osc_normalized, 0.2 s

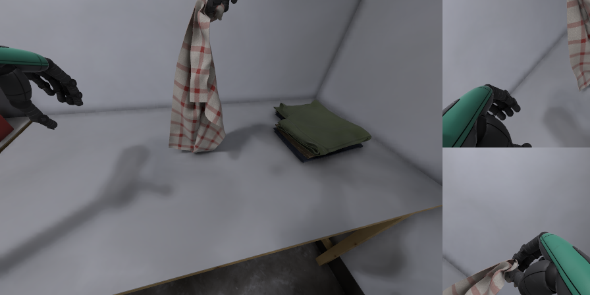R 610 -63 374, 53 16 -83, 81 20 55, 0, tips 16 47 121, 21 61 127, 3 58 126, -13 49 122, -27 52 109. L 560 231 207, 17 -5 -98, -95 26 -18, 52, tips 15 -13 125, 21 -80 126, 4 -80 126, -12 -81 122, -28 -83 109. Base. Head -10 24. Camera 229 -16 384, 73 -16 -67, -16 -98 5

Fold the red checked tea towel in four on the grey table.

[-0.023, 0.020, 0.018, -0.001, -0.020, 0.016, 1.00, 0.000, 0.000, 0.000, 0.000, -0.006, -0.004, 0.000, 0.000, 0.000, 0.000, 0.000, 0.000, 0.000, 0.000, 0.000, 0.000, 0.000, 0.000, 0.000, 0.000, 0.000, -0.08, 0.000, 0.000, 0.000, 0.000, 0.000, 0.000, 0.000, 0.000, 0.000, 0.000, 0.000, 0.000, 0.000, 0.000, 0.000, 0.000, 0.000, 0.000, 0.000, 0.000]
